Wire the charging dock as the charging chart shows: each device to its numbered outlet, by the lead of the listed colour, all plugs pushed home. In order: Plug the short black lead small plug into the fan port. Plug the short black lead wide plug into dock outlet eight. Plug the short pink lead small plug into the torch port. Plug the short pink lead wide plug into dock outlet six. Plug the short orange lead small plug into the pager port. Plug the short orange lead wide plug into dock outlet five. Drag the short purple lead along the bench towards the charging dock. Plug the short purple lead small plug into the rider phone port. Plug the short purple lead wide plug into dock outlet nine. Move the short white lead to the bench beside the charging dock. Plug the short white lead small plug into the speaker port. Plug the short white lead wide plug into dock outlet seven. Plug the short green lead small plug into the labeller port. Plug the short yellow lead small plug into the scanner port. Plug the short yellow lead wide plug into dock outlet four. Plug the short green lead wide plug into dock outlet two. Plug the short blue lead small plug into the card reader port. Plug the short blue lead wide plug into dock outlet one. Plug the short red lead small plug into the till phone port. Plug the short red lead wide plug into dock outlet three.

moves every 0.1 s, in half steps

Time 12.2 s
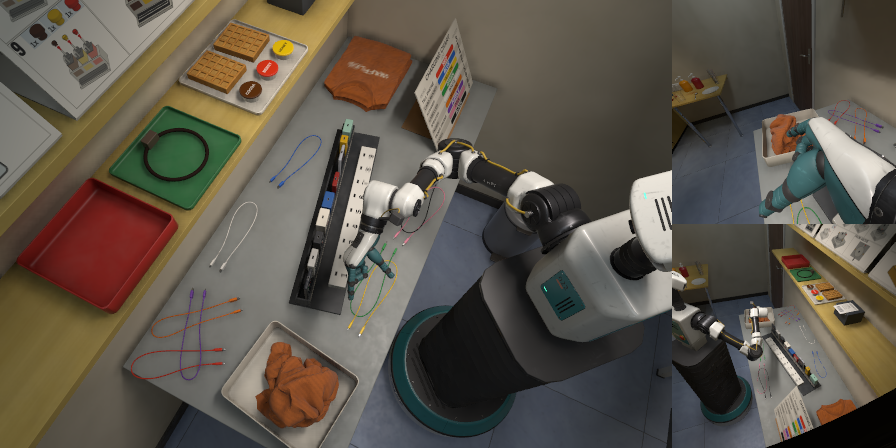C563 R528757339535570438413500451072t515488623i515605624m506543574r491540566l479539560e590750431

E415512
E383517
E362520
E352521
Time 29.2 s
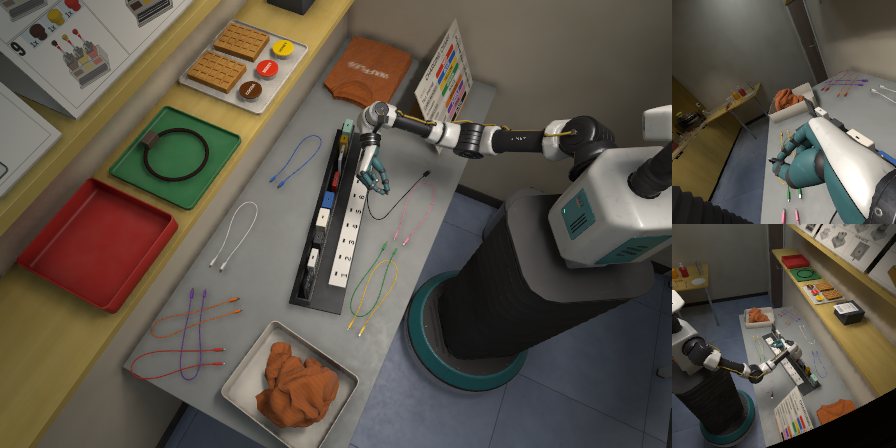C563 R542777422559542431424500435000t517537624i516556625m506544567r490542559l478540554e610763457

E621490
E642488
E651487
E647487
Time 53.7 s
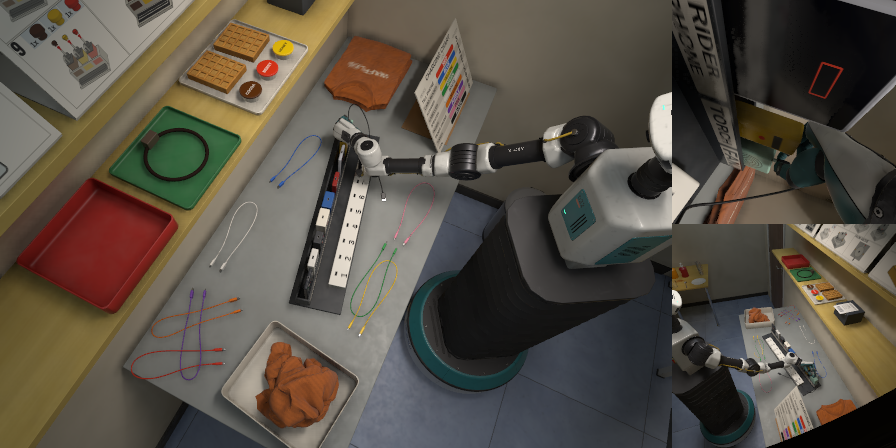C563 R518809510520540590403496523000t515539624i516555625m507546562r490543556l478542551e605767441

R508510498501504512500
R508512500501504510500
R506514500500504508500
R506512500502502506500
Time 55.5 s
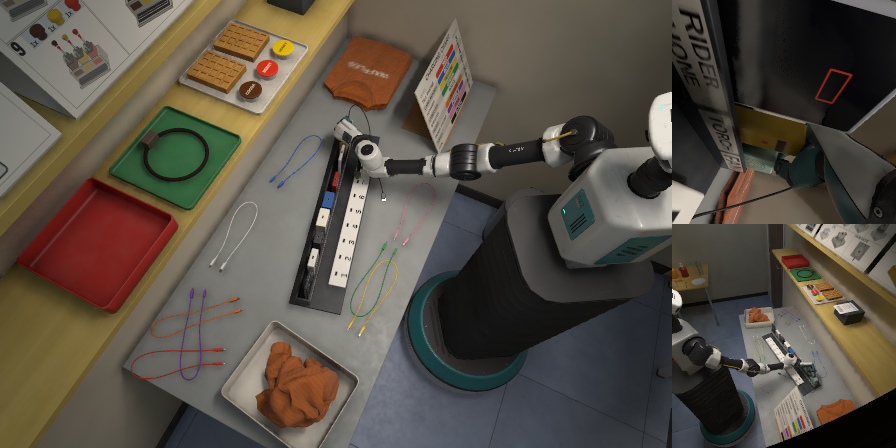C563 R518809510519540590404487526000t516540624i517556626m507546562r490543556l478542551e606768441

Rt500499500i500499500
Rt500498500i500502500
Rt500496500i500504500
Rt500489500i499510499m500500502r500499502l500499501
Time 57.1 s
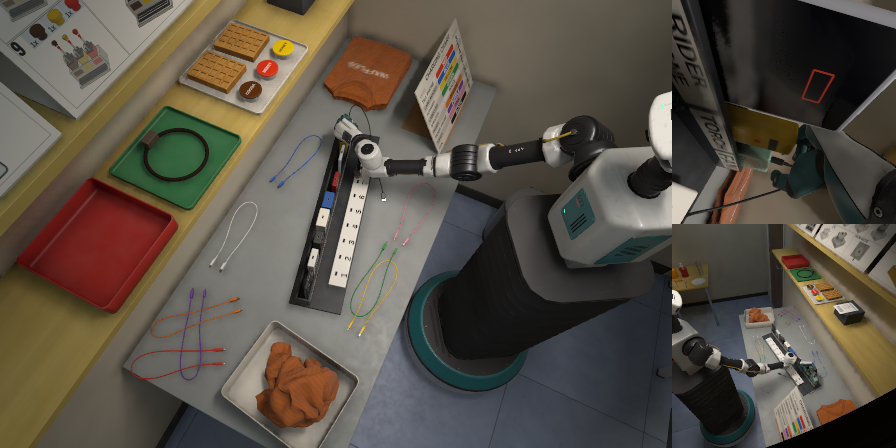C563 R517806508519539590404487526015t515526624i515567625m506544574r490540566l479539559e606769440

R491416451506506500500
R493406458506508500500
R494406469505506503500
R497418480503504503500
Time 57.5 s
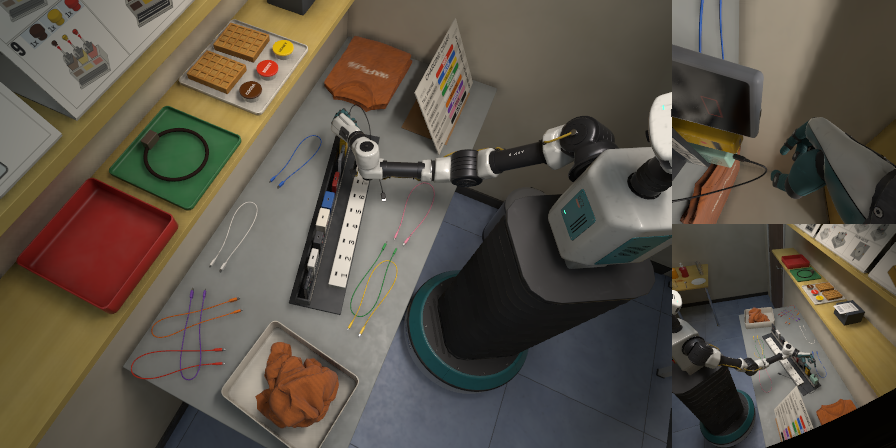C563 R516789501523536590406485530015t515526624i515567625m506544574r490540566l479539559e606770436

R501444489
hold
hold
hold
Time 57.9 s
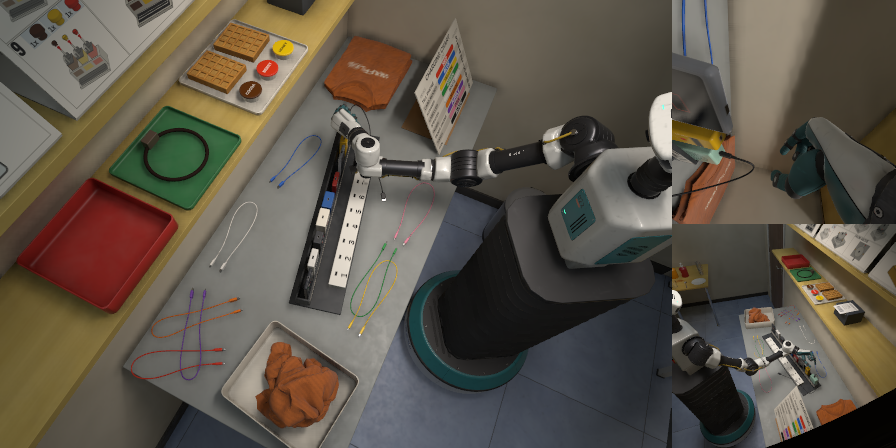C563 R516784500523536590406484530015t515526624i515567625m506544574r490540566l479539559e606770436

hold
Rt500500501i500501501
Rt500492502i499511502
Rt500478502i499525501
Rt500468499i500533498
Rt500470497i501527496
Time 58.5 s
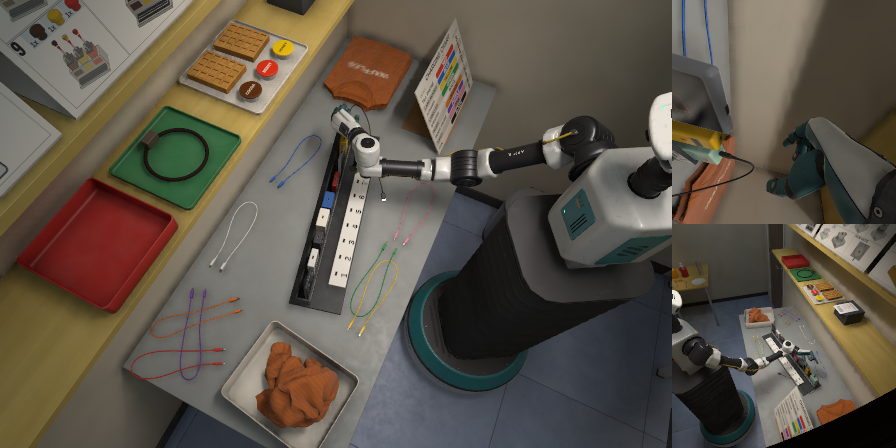C563 R516784500523536590406484530045t515507626i514591627m506544574r490540566l479539559e606770436

hold
Rt500491498
hold
hold
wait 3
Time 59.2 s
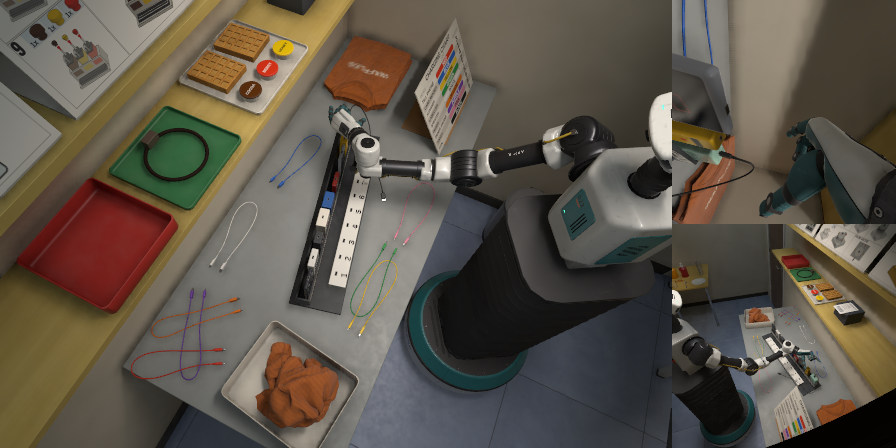C563 R516784500523536590406484530072t515488623i515605623m506544574r490540566l479539559e606770436

R512480484488508509500t500508502i499492502
R525466470472514518500t500516501i499481497
R536462451455518525500t500516499i500482496
R548472439446516521500t500512495i500486489
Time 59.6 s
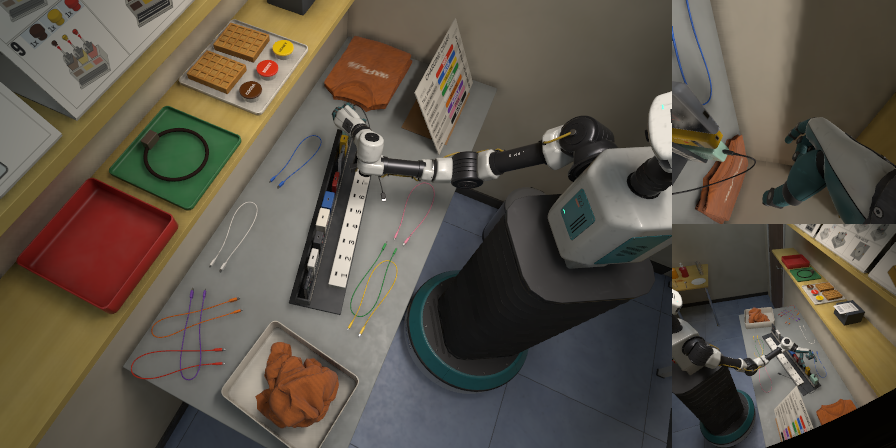C563 R520781495525553581410481540049t515502624i515588622m506544574r490540566l479539559e607771435

R555478429438510517500t500509489i501488485
R561482426436500509500t501511484i501489488
R564490421436488501500t501510487i502490494
R563500419440476491500t501512492i501492499
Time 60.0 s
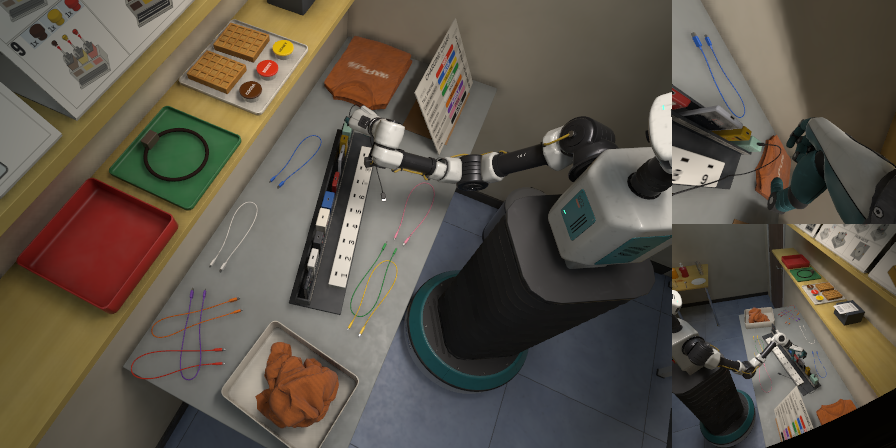C563 R531779480521583551412493547029t516515609i516574608m506544574r490540566l479539559e612775436

R557516427448462485500t501510497i501495500
R551530435456452483500t500501499i500497499
R544552447462446481500t500502499i501494498m500500498r500500498l500500499
R536568455464446483500t501500500i500499500m500499500r499500500l500500501
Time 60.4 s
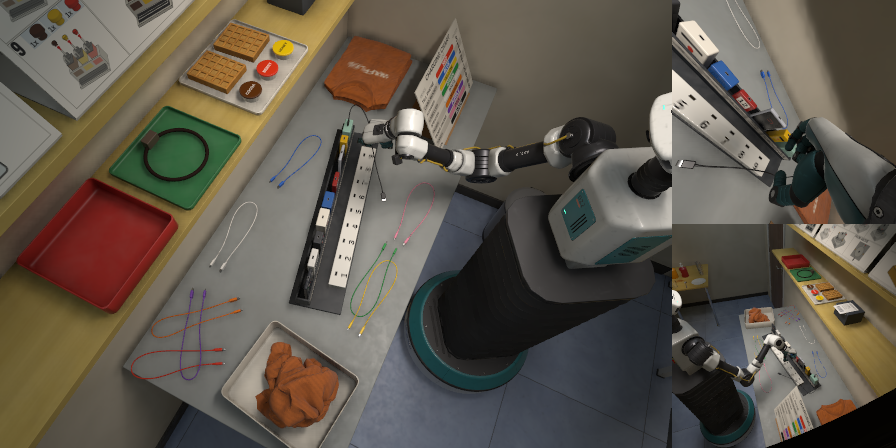C563 R540786466518594530402513517020t516521606i517568607m506544574r490540566l479539559e622778445

R528586466463446485500t500502500r500500501
R523598471456450491500t500501500i500500501m500500501r500500501l500500501
R524608475448460498500t500506499i501494498m500500498r500500498l500500498
R525608477441474505500t500502500i500499500m500501500r500500499l500500499
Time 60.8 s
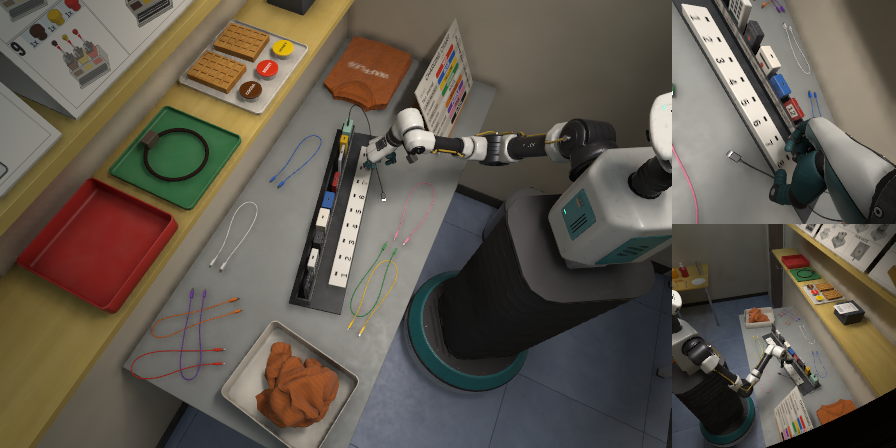C563 R545805459518598509404520479016t517524606i518566607m506543574r490540566l478539560e635776460

R522598482441490510500i499502500m500500501r500500501
R517578487447504510500i499504501
R514560492455512510500r500500501
R511544495467514509500
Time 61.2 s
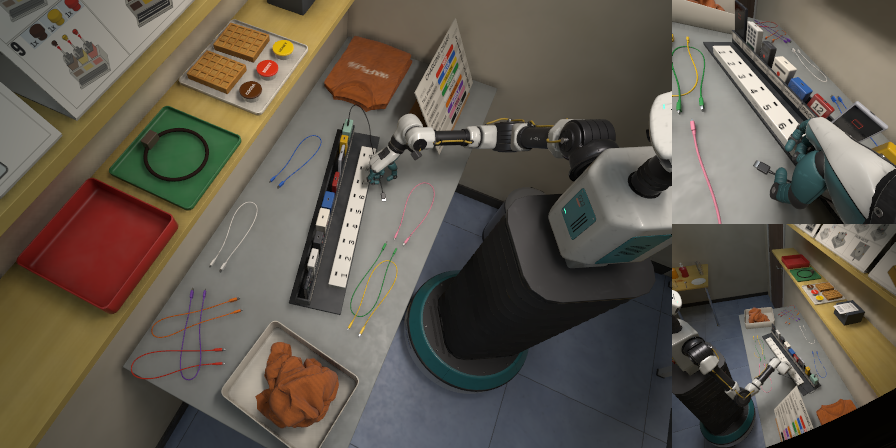C563 R549822455512596474404505472015t517525606i517568607m506543574r490540566l478539559e645772469

R508524498481510505500l501500501
hold
R501500498498502501500
R499498498
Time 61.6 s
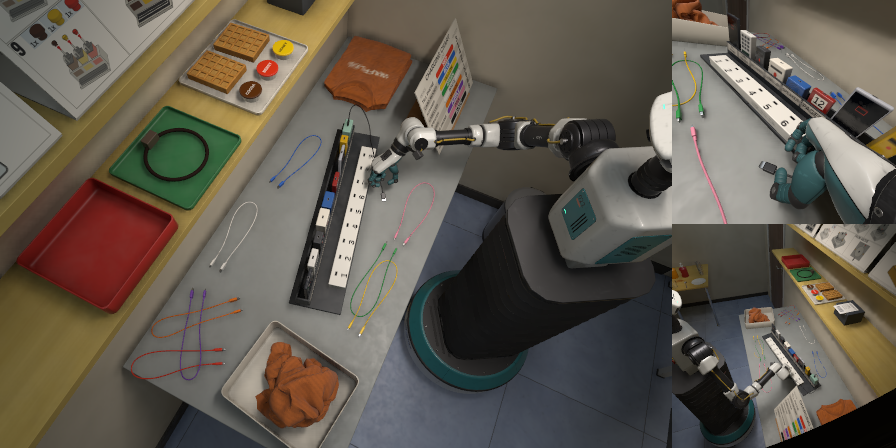C563 R550825454509593465403500476015t517525606i517568607m506543574r490540566l479539560e648771471

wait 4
R498498499
hold
hold
R501498498
hold
hold
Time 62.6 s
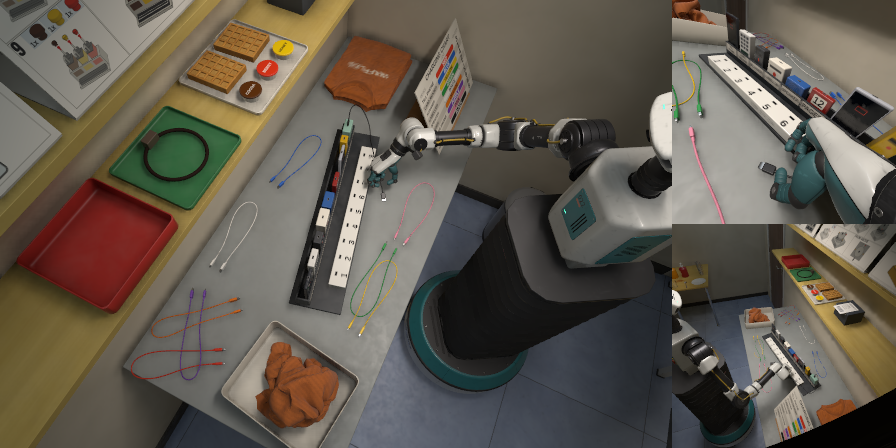C563 R549825454509593465403500476015t517525606i517568607m506543574r490540566l479539560e647772470

R504516493500504500500
R507534488500508500500
R510546485500510500500
R508542490500508500500
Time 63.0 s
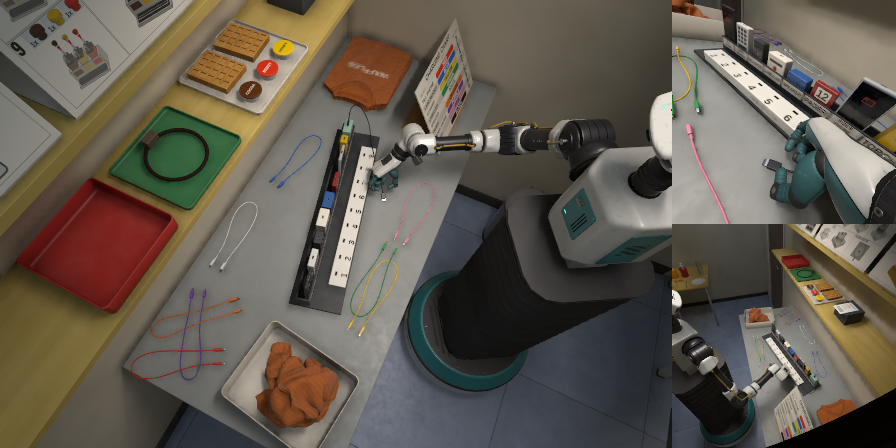C563 R550831453507593465402500480015t517525606i517568607m506543574r490540566l479539560e649775467

R504534493
R503526495500502500500
R501514496
hold
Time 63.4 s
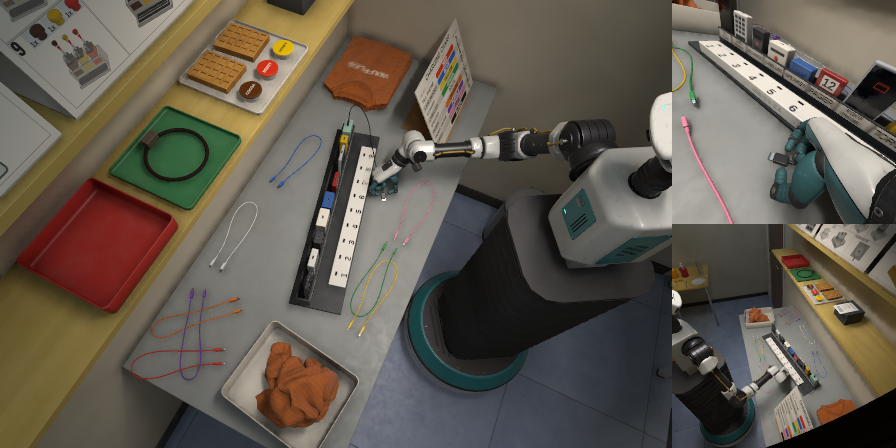C563 R551837452506593464402500483015t517525606i517568607m506543574r490540566l479539560e649777463

hold
hold
hold
R500498500
hold
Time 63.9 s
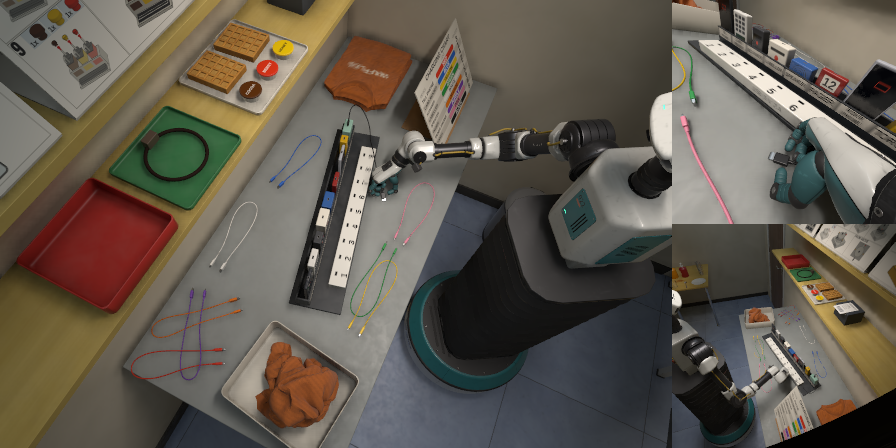C563 R551837452506593465402500483015t517525606i517568607m506543574r490540566l479539560e649777463

R500500500
hold
R499500498
R499500498
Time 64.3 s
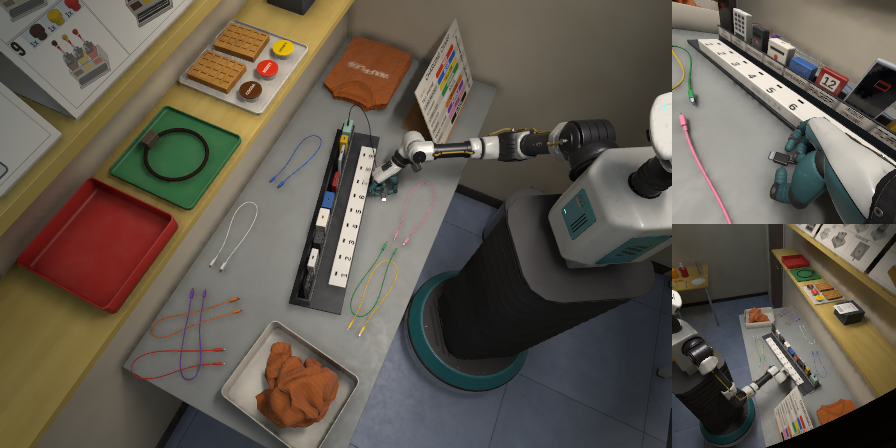C563 R551838452506593464402500483015t517525606i517568607m506543574r490540566l479539560e649777463

R499500498
R501500498
R501500498
hold
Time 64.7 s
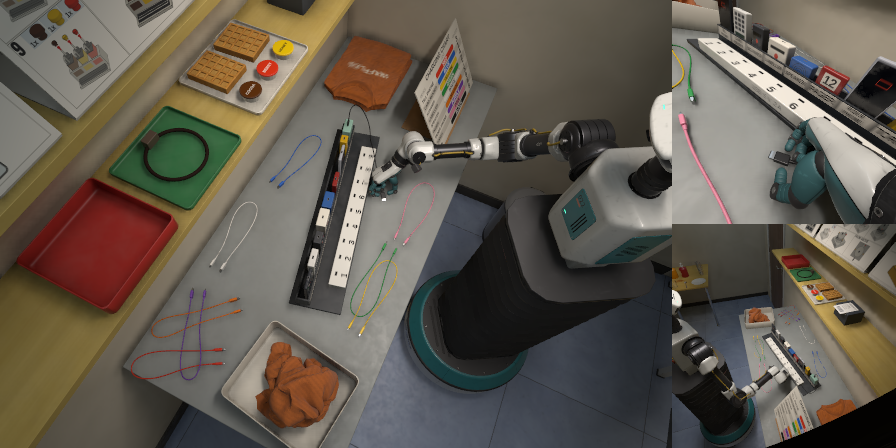C563 R551838452506593465402500483015t517525606i517568607m506543574r490540566l479539560e649778463

hold
hold
Rt501505500i501495500
hold
hold
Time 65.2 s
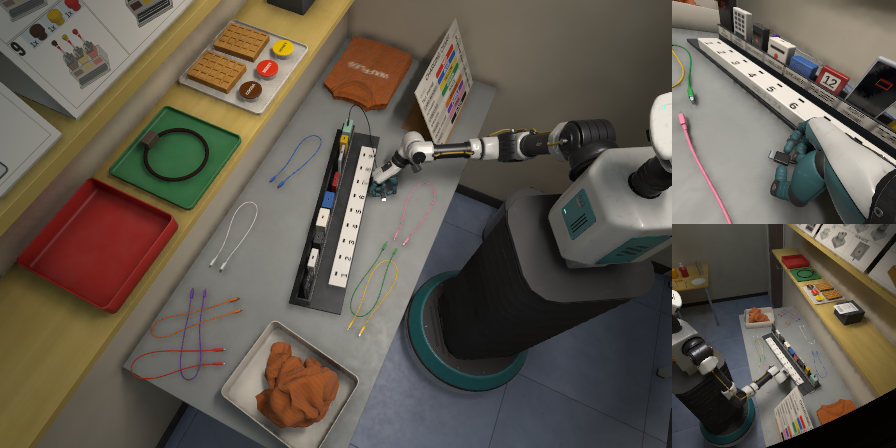C563 R551838452506593465402500483009t518529606i518564608m506543574r490540566l479539560e649778463

Rt500502500i500495500
Rt500501500i500495500
Rt499497500
Rt500496500i501495500
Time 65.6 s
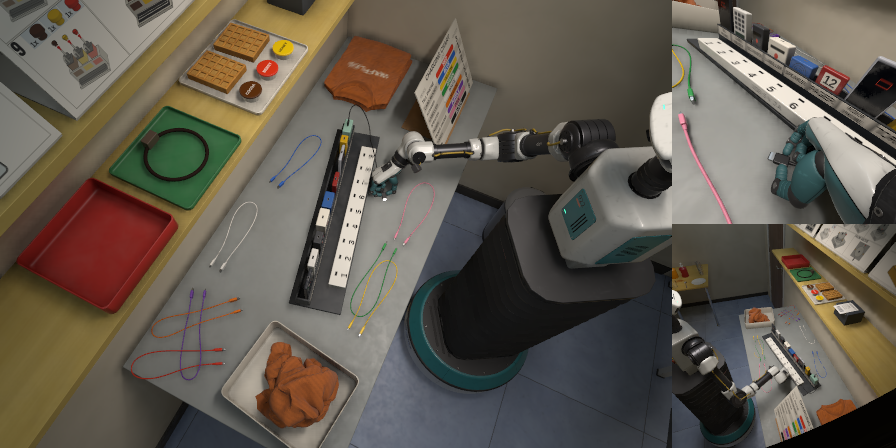C563 R551838452506593464402500483007t517529606i518559608m506543574r490540566l479539560e649778463

R499498498t500501499i500499499m500500499r500500499l500500499
R499500498t501506498i501497498m500500497r500500497l500500498
Rt501507498l500500497
R501500498i500497499m500500497r500500497
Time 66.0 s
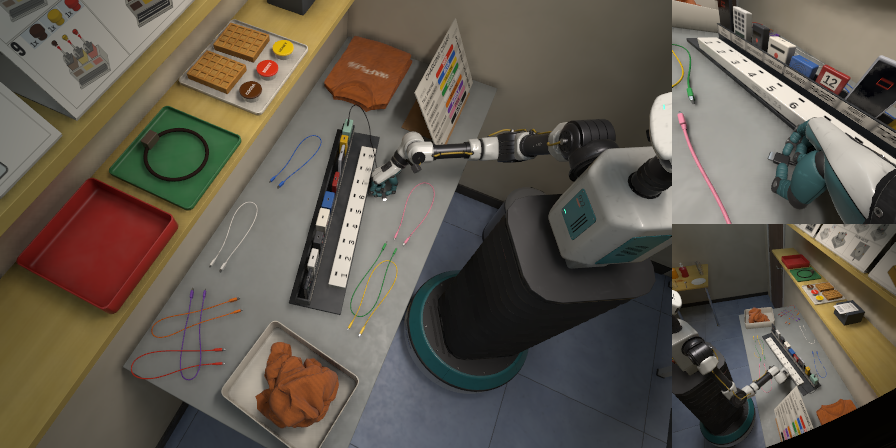C563 R550839452506593465402500483005t518532606i519559607m506543572r490540564l479539557e648778463

R501500498t500504499i500496498m500500497r500500497l501500497
R501502498m500500497r500500497
Rm500500497r500500497l501501498
R499500498m500500497r500500497l500500498
hold
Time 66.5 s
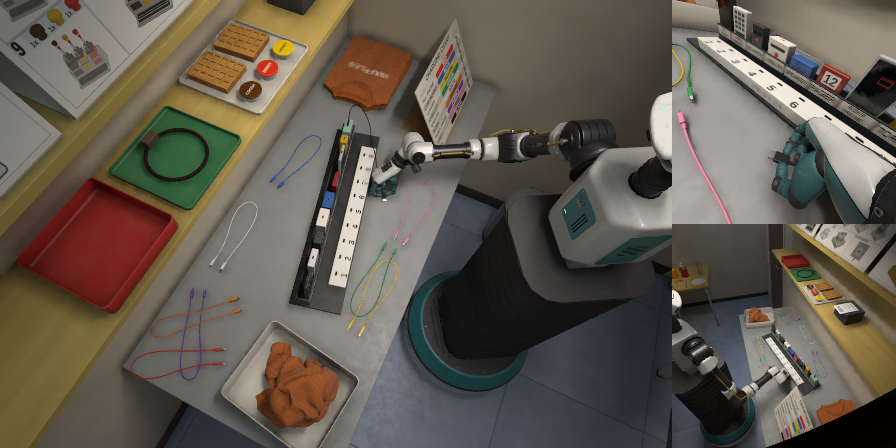C563 R551839452506593464402500483004t518532606i518559608m506543567r490540560l479540554e648778462

Rm500500497r500501497l500500498
hold
hold
Rm500501498r499501499l500501499
hold
hold
Rm500501499r500501499l500501499
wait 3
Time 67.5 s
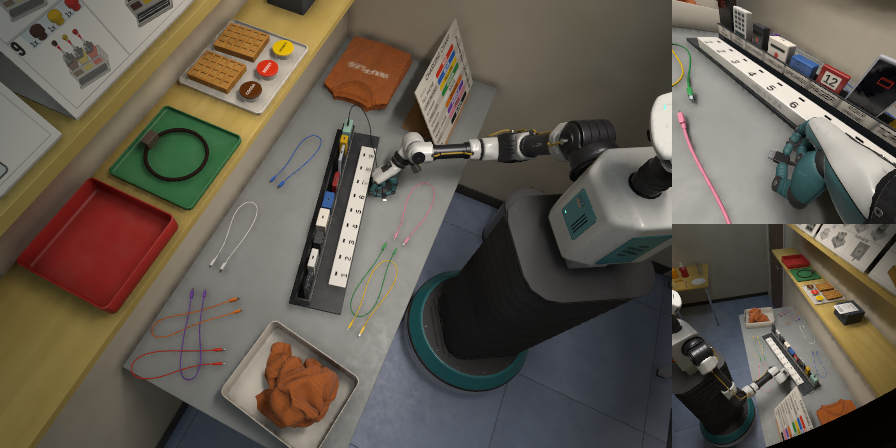C563 R551839452506593464402500483005t518532606i518559608m506545563r490542556l478542551e648778462

R499490498
R501482498
R499478498
R501478498
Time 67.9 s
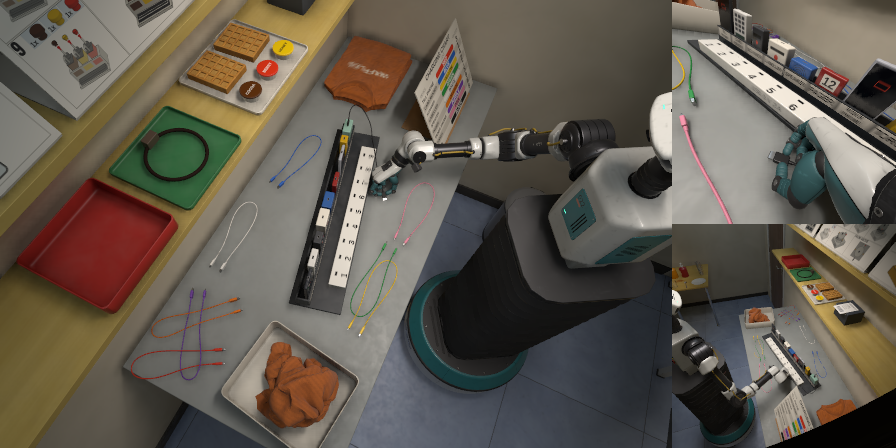C563 R551837452506593465402500483005t518533606i518559608m506545563r490542556l478542551e649777464

R499476498
R501478498
R499484498
hold
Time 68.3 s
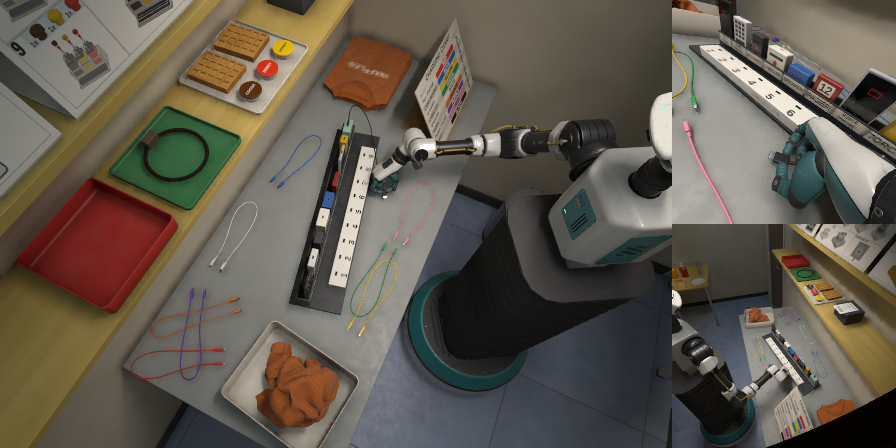C563 R551833452506593465402500483005t518533606i518559608m506545563r490542556l478542551e650776465

hold
hold
R501472498t500504498i501494498r500501500
R501448498t501507496i502491496
R499430498499498498500t501508496
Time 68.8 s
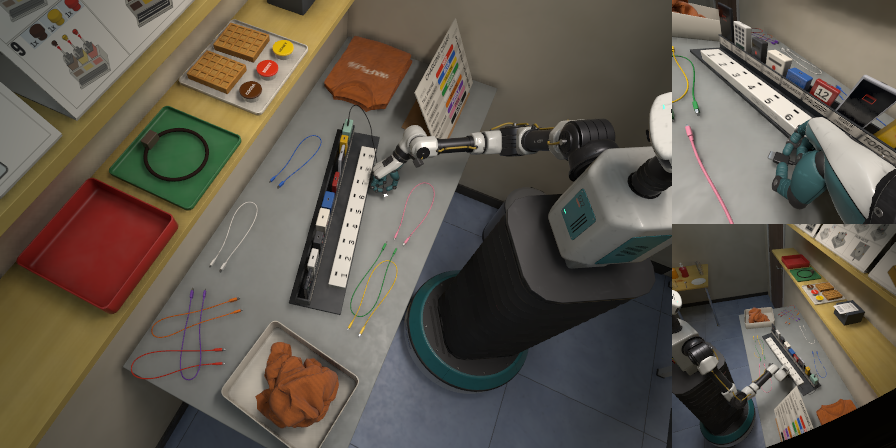C563 R550829452506593465402500483005t518533606i518559608m506545563r490543556l478542551e651774468

R499428498t501509495i502490495
R499432498
R501442498500498500500
R501466498
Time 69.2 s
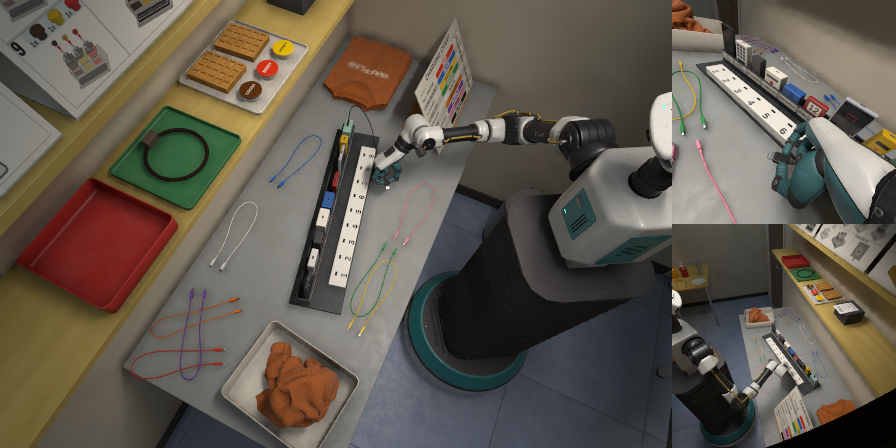C563 R550816452507593465402501482005t518533606i519559608m506545563r490543556l478542551e651768475

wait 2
R499496498
hold
R498496494
R495498491500498500500 B500499497
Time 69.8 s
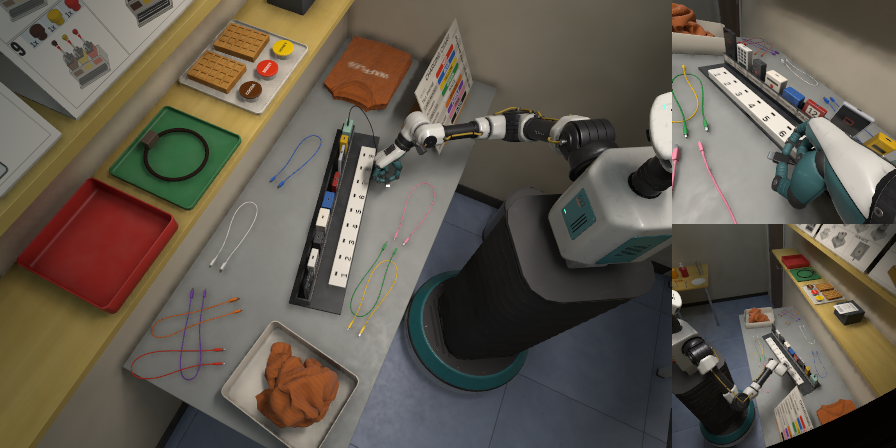C563 R550815452508593464402501481005t518533606i519559608m506545563r490543556l478542551e651767476

R491498484 B499498494
R488498480500496500500 B499498491
R486496473500496500500 B498497489
R482496466502494499500 B498496486
